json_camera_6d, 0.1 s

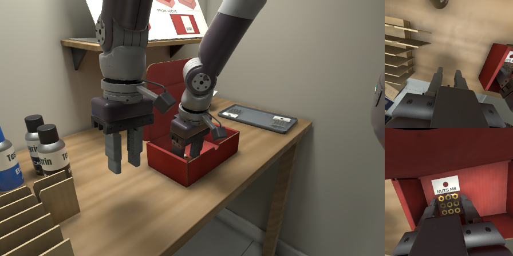R -16 80 610, -14 84 52, 65 -32 69, 58. L -126 63 443, -8 94 34, 67 -20 72, 31. Base. Camera 347, 2 -91 -41
{"right": {"position": [-0.016, 0.080, 0.610], "rotation": [-0.746, -0.434, 0.506, 0.652, -0.320, 0.687], "gripper": 0.058}, "left": {"position": [-0.126, 0.063, 0.443], "rotation": [-0.742, -0.288, 0.606, 0.665, -0.202, 0.719], "gripper": 0.031}, "base": [0.000, 0.000, 0.000]}

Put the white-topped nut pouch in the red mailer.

{"right": {"position": [-0.015, 0.085, 0.613], "rotation": [-0.741, -0.433, 0.514, 0.659, -0.318, 0.682], "gripper": 0.070}, "left": {"position": [-0.127, 0.064, 0.443], "rotation": [-0.742, -0.287, 0.606, 0.665, -0.202, 0.719], "gripper": 0.031}, "base": [0.000, 0.000, 0.000]}
